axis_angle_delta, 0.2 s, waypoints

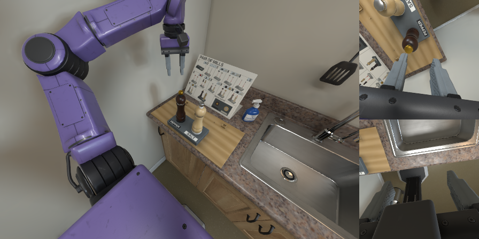R 552 -199 487, 0 0 -100, 0 -100 0, 94. L 448 370 370, 1 0 -100, -75 67 -1, 41. Base. Head 41 49. Camera 109 52 603, 50 43 -75, 66 -75 0

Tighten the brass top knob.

right position: 0.1 0.0 0.0
left position: -0.5 0.0 0.7; rotation: 0.26 0.30 0.92 1.6
base: 0.0 0.0 0.0
